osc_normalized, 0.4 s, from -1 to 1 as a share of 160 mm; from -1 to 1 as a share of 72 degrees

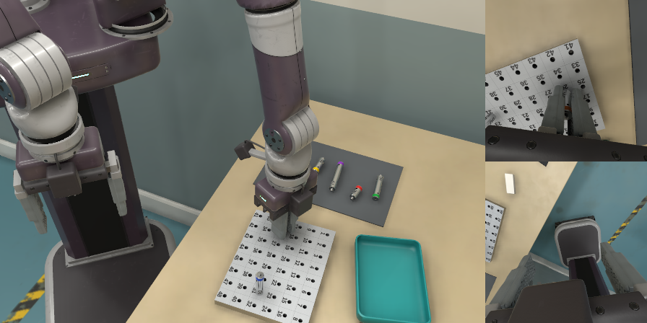R 410 54 208, 0 0 -100, 0 -100 0, 94. L 387 359 34, 0 0 -100, -37 93 0, 12. Camera 892 140 722, -69 20 -70, 29 96 -1

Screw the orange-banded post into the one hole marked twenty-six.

[0.000, 0.000, 0.000, 0.000, 0.000, 0.000, -1.00, -0.006, -0.007, -0.001, -0.002, 0.000, -0.660, 1.00]
